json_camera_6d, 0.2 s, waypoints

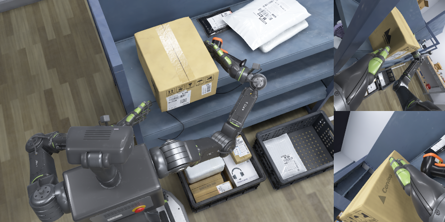R 154 -187 1377, -99 15 -4, -15 -91 37, 29, tips 55 104 74, 27 143 97, 4 154 102, -18 145 98, -40 123 85. L -53 47 1296, 99 15 8, -5 73 -69, 30, tips 56 -104 74, 27 -144 97, 4 -154 102, -17 -142 101, -39 -121 88. Camera 2211, -5 -46 -89
{"right": {"position": [0.154, -0.187, 1.377], "rotation": [-0.019, -0.375, -0.927, -0.154, -0.915, 0.373], "gripper": 0.029, "thumb": [0.055, 0.104, 0.074], "index": [0.027, 0.143, 0.097], "middle": [0.004, 0.154, 0.102], "ring": [-0.018, 0.145, 0.098], "little": [-0.040, 0.123, 0.085]}, "left": {"position": [-0.053, 0.047, 1.296], "rotation": [0.159, -0.672, -0.724, -0.055, 0.726, -0.686], "gripper": 0.030, "thumb": [0.056, -0.104, 0.074], "index": [0.027, -0.144, 0.097], "middle": [0.004, -0.154, 0.102], "ring": [-0.017, -0.142, 0.101], "little": [-0.039, -0.121, 0.088]}}

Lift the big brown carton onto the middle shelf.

{"right": {"position": [0.153, -0.187, 1.378], "rotation": [-0.018, -0.375, -0.927, -0.154, -0.915, 0.373], "gripper": 0.029, "thumb": [0.056, 0.104, 0.074], "index": [0.027, 0.142, 0.098], "middle": [0.004, 0.153, 0.102], "ring": [-0.018, 0.145, 0.098], "little": [-0.040, 0.123, 0.085]}, "left": {"position": [-0.050, 0.042, 1.292], "rotation": [0.123, -0.647, -0.752, -0.058, 0.752, -0.657], "gripper": 0.029, "thumb": [0.056, -0.104, 0.074], "index": [0.027, -0.144, 0.097], "middle": [0.005, -0.153, 0.102], "ring": [-0.017, -0.145, 0.097], "little": [-0.040, -0.123, 0.085]}}
